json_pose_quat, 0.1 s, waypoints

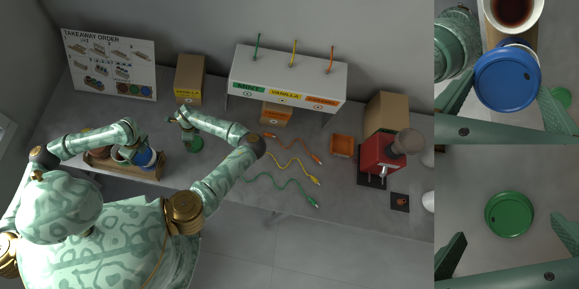R 431 -305 84, 0 1 -100, 96 -27 0, 110. L 358 -98 204, 0 1 -100, 76 -65 0, 82. Base. Camera -87 -285 1277, 36 -10 -93, -23 -97 1
{"right": {"position": [0.431, -0.305, 0.084], "rotation": [0.003, -0.796, -0.605, -0.001], "gripper": 0.110}, "left": {"position": [0.358, -0.098, 0.204], "rotation": [0.003, -0.909, -0.416, -0.001], "gripper": 0.082}, "base": [0.000, 0.000, 0.000]}

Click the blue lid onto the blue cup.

{"left": {"position": [0.366, -0.110, 0.164], "rotation": [0.003, -0.912, -0.410, 0.002], "gripper": 0.079}}
